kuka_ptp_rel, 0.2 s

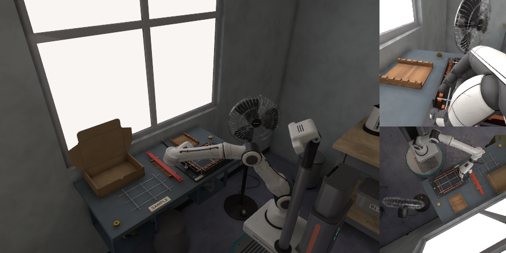R joints -43 32 70 -98 118 110, 678 248 94, 58 -22 -78, -7 -97 21, 21, tips 21 37 177, 22 95 178, 9 62 106, -14 57 94, -30 55 84. Torso joints 292. Base. Camera -381 1093 1101, 65 -56 -51, -66 -75 0

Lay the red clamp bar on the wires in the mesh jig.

PTP_REL {A1 -0.64, A2 5.31, A3 -10.06, A4 3.21, A5 0.22, A6 -2.26}
GRIP(20.6)
